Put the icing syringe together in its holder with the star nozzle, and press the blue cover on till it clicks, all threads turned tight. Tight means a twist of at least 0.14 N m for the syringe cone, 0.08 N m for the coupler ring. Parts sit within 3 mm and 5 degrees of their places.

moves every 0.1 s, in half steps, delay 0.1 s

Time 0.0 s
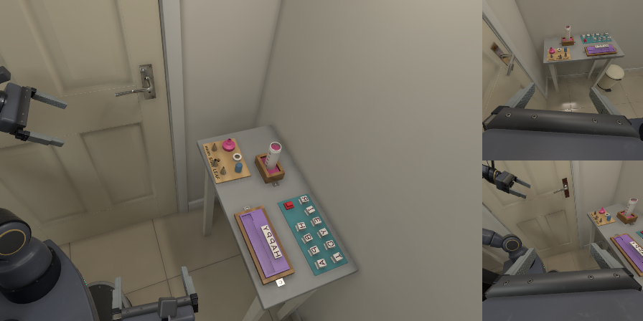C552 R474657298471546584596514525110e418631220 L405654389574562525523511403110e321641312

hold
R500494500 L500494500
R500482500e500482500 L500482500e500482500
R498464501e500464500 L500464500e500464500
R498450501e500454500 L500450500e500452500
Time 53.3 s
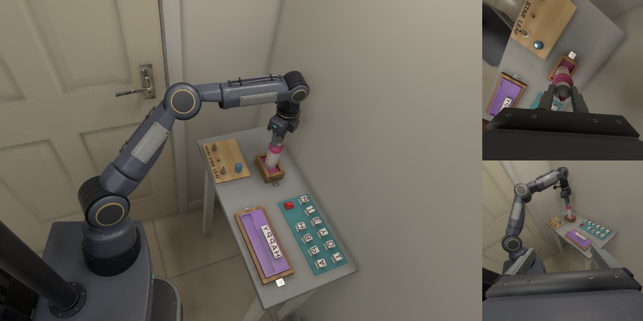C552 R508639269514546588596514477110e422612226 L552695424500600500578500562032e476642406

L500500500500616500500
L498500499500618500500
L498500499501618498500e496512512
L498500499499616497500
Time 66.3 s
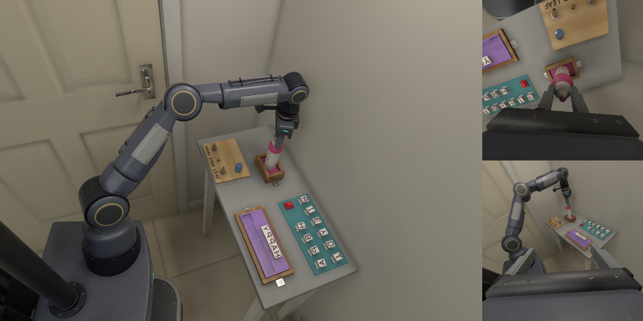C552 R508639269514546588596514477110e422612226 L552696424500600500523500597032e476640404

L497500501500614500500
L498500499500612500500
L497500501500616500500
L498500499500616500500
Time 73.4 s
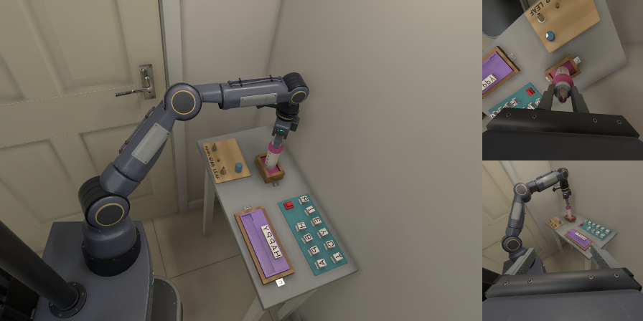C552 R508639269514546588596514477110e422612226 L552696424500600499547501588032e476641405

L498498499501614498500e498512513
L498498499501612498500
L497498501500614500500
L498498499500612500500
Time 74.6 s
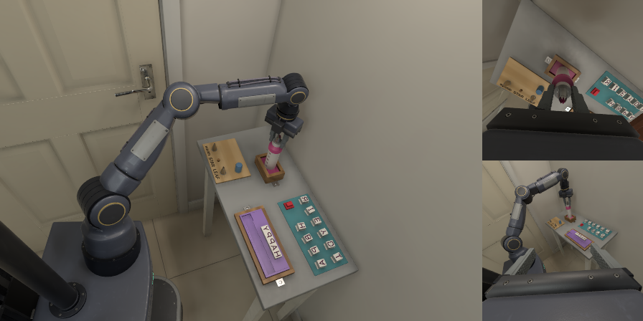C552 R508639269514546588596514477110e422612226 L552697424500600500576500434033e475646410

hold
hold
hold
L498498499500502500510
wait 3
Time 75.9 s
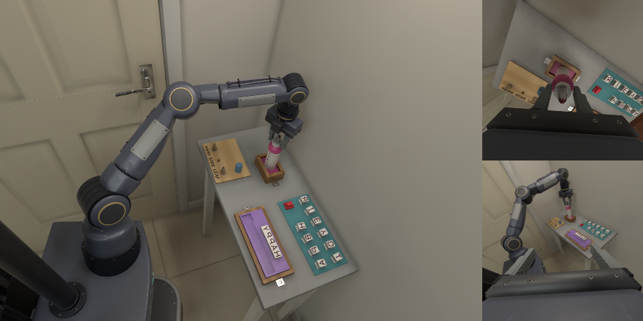C552 R508639269514546588596514477110e422612226 L552696424500600500575500434042e476646410

L496462499501474498500
L489450498501464498500
L481448496502448497500
L472458495502436494500
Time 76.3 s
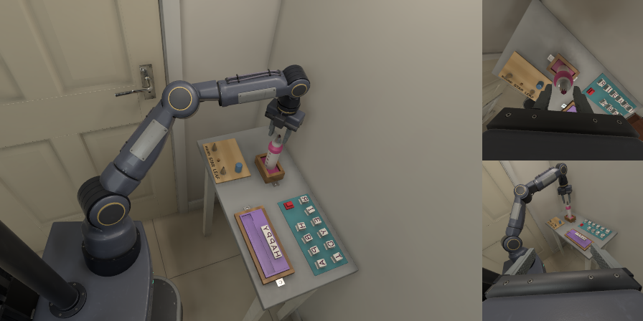C552 R508639269514546588596514477110e422612226 L551687424501600501589499455042e474642407

L458472493504426491500
L451486493504420488500
L450502492502418487500
L452514491499414484500
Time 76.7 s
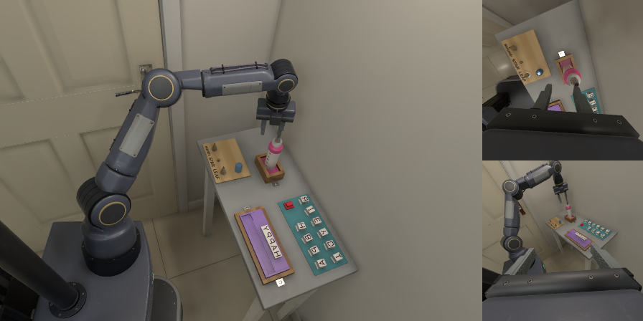C552 R508639269514546588596514477110e422612226 L542684423507600505599492509042e460631406

L460526492497416483500
L466534496497416483500e449470486
L471542497495416482500e459476486
L473548496494416481500e465478483
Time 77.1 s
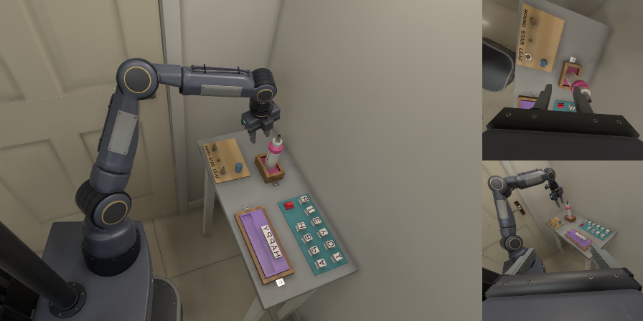C552 R508639269514546588596514477110e422612226 L535691422515598510576482563042e449624403

L472550495493414478500e468478480
L473548496491416477500
L473550496490416476500
L473550496487418476500
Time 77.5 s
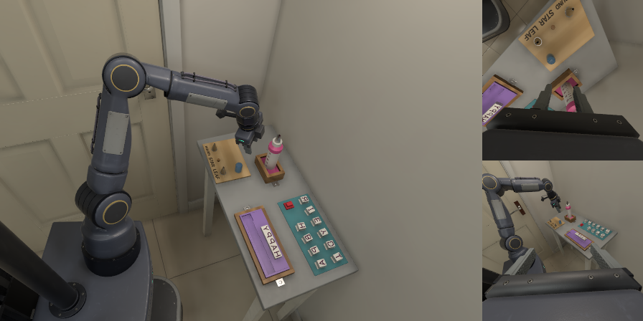C552 R508639269514546588596514477110e422612226 L530702421523596516524479595042e443620399

L475550495484418474500
L475548495485422473497
L476548496485428475500
L478546497486436478500
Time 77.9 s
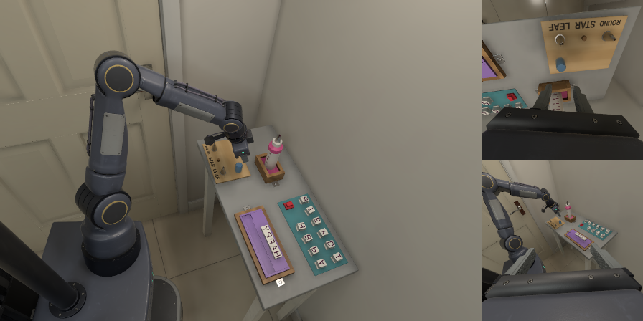C552 R508639269514546588596514477110e422612226 L525713420530593521467490594042e441617396

L484540499488454482500
L487534498492468487500
L494522498495482494500
L498512499
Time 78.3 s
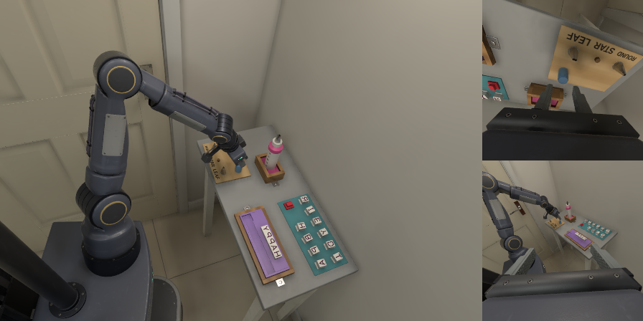C552 R508639269514546588596514477110e422612226 L522720420533592523444500583039e443618396

L498506499
hold
hold
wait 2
L499506502
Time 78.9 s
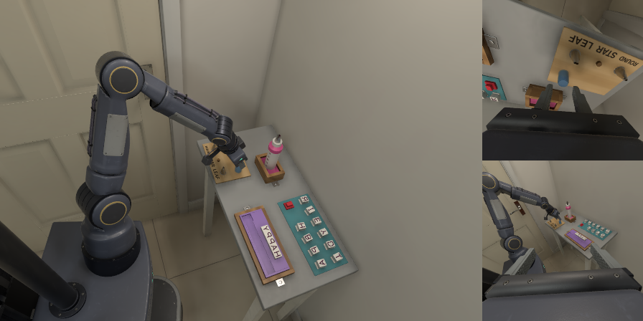C552 R508639269514546588596514477110e422612226 L522721420533592523443500582039e443618396

L501516503501500498497
L502530504
L505538503
L505538503
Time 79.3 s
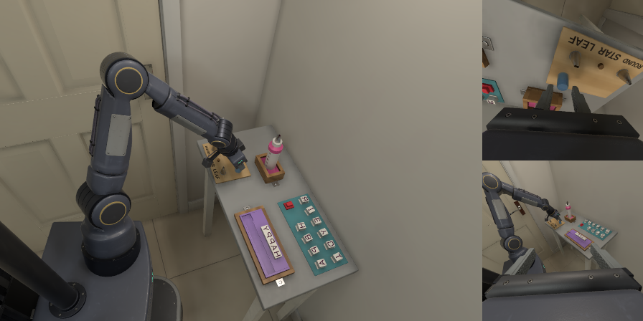C552 R508639269514546588596514477110e422612226 L523727420533592523443500582036e447620398

L503532502
L501520503
L499510502
hold
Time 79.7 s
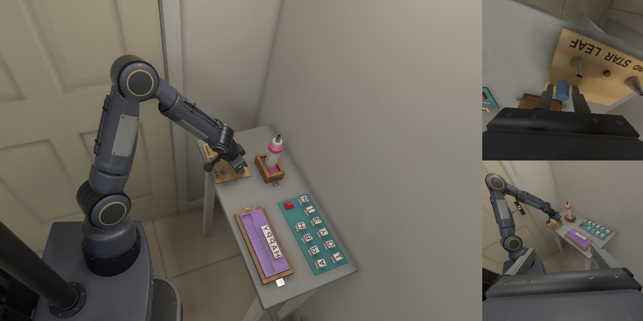C552 R508639269514546588596514477110e422612226 L524732421533591523443500582036e450622400

hold
L498498499500500500482
hold
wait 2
L498500499
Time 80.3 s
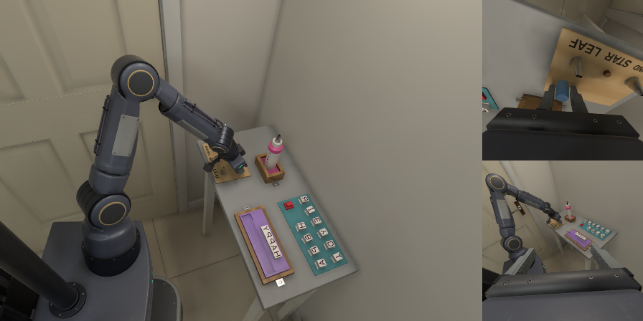C552 R508639269514546588596514477110e422612226 L524732421533591523443500582026e450622400

hold
hold
L498500499500500500492
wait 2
L498490499
L498478499
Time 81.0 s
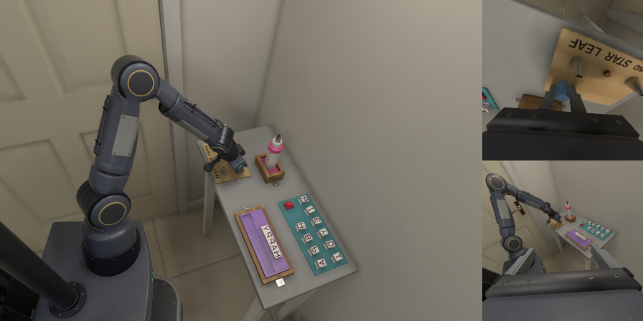C552 R508639269514546588596514477110e422612226 L524731421533592523443500582026e450622400

L503456499
L509438501
L518418502500502500500
L527408504500504500500
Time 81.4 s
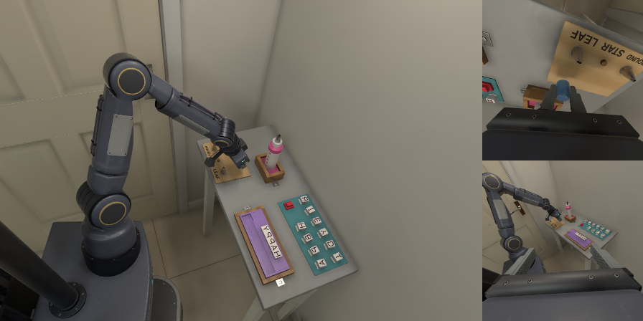C552 R508639269514546588596514477110e422612226 L526720421533591523444500583026e445619397

L535402505500504500500
L543402505500506500500e491498499
L545400505500506500500
L544402506500504500500
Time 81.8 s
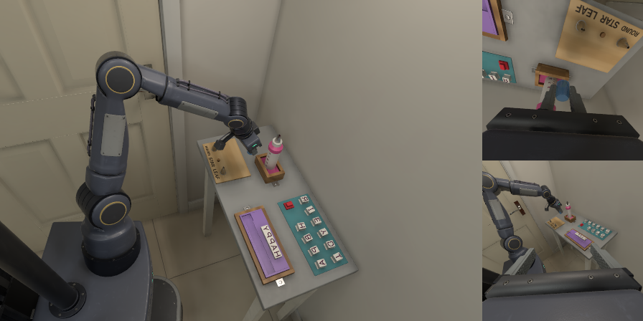C552 R508639269514546588596514477110e422612226 L534700422534592521447500585026e443618396

L547408506500504500500
L551414506500506500500
L556434507
L556452507501504498500
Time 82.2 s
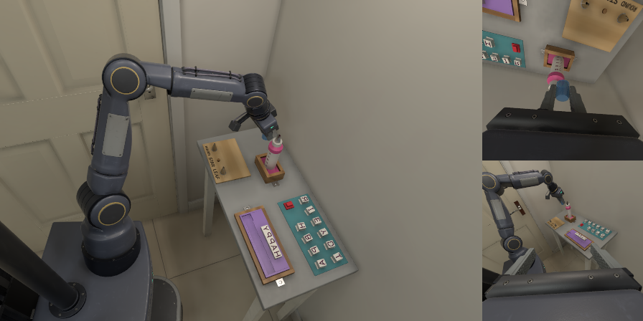C552 R508639269515546588596514477110e422612226 L545683424534592520450500586026e448620397

L547480506
L535494505501502498500
L518504502
L507502500
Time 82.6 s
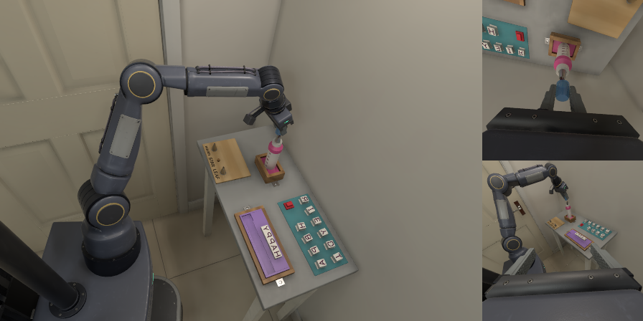C552 R508639269514546588596514477110e422612226 L553681425535592520451500587026e455623399

hold
L498500499
hold
hold
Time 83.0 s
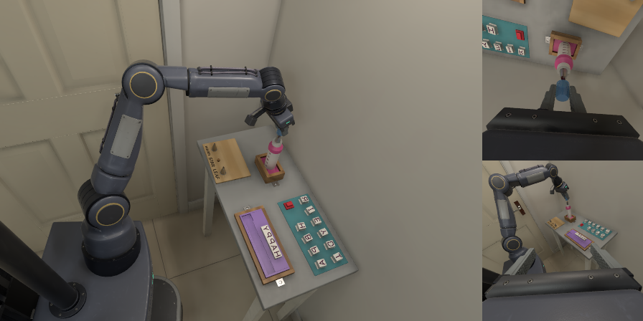C552 R508639269514546588596514477110e422612226 L553681425535592520451500587026e455623399

hold
L497506501
L496514499
L497526498
L497534498
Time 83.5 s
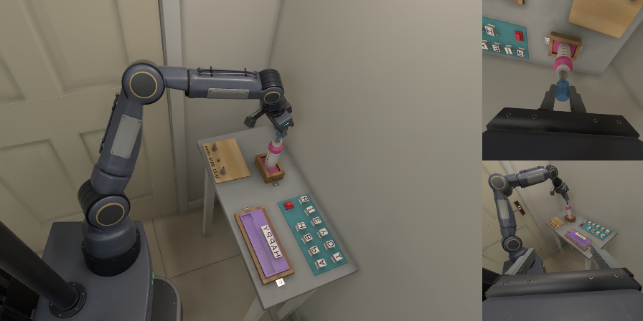C552 R508639269514546588596514477110e422612226 L553684425535591520451500587026e455623399

L497536498
L497532501
L498528499
L498524499
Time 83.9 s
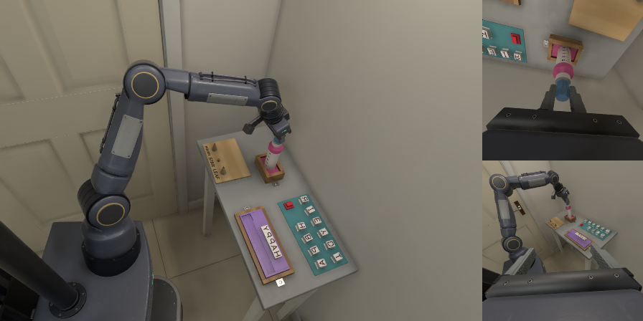C552 R508639269514546588596514477110e422612226 L553691424536591520451500587026e456624400

L496524499
L497532501
L497534501
L497536501
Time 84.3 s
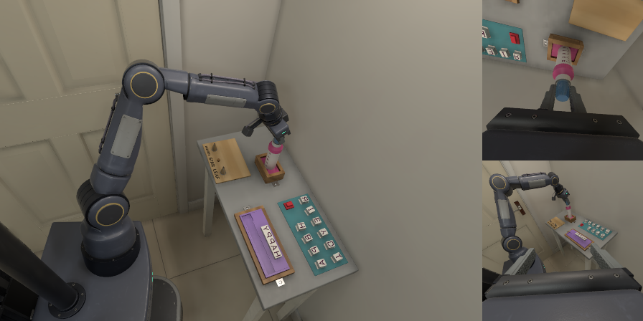C552 R507639268515546588596514477110e422612226 L553691424537591521451500587026e456624400

hold
hold
L497532501
L497528501
L497520501
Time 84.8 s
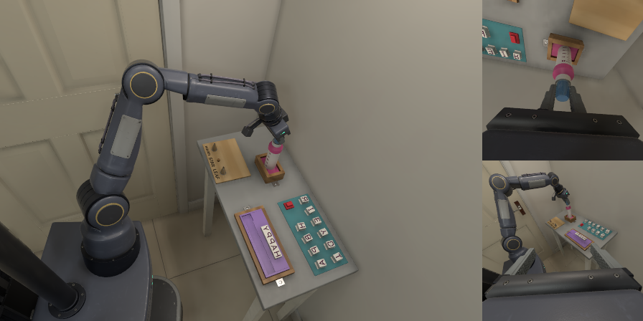C552 R508639268515546588596514477110e422612226 L553691424537591521451500587026e455624400

L497512501
L496502499e502506508
L497496498
L496492499
